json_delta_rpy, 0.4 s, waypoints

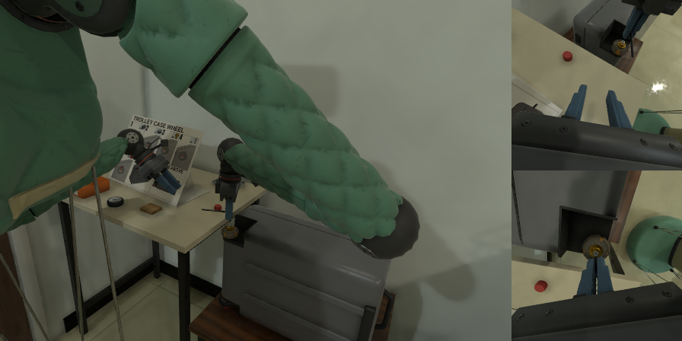R 571 -210 71, 0 1 -100, -97 -24 0, 4. L 601 4 110, 12 -71 -70, -99 -17 0, 34. Base. Camera -261 -534 559, 90 27 -35, 31 -95 7

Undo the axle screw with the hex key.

{"right": {"position": {"x": 0.0, "y": 0.0, "z": -8.0}, "rotation": {"roll": 0.1, "pitch": 0.1, "yaw": 2.5}, "grip": 0.00}, "left": {"position": {"x": 0.1, "y": -0.5, "z": 0.5}, "rotation": {"roll": -0.1, "pitch": 0.0, "yaw": 0.1}}, "base": {"forward": -0.1, "left": -0.2, "turn_left": 0.0}}
